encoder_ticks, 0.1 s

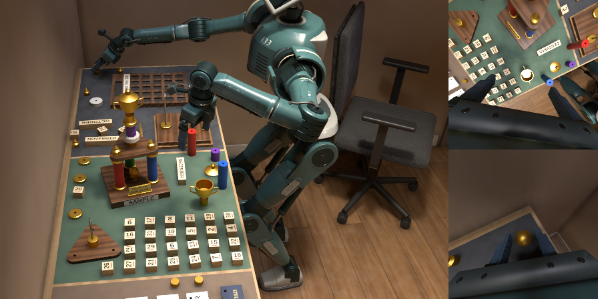R joints 63 32 -48 31 -133 39 12, 730 -471 37, 68 -18 -71, -26 -97 0, 47. L joints 136 80 -116 106 -76 99 -14, 393 407 276, 11 -9 -99, -65 -76 0, 110. Torso joints 332. Base. Camera 525 1690 1202, -14 -79 -60, -99 14 4
2759,2409,1501,2400,537,2489,2186,47,3592,2964,734,3253,1188,3175,1883,110,332,0,0,2048

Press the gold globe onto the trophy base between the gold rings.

2758,2401,1501,2383,541,2477,2177,47,3592,2964,734,3253,1188,3175,1883,110,332,0,0,2048
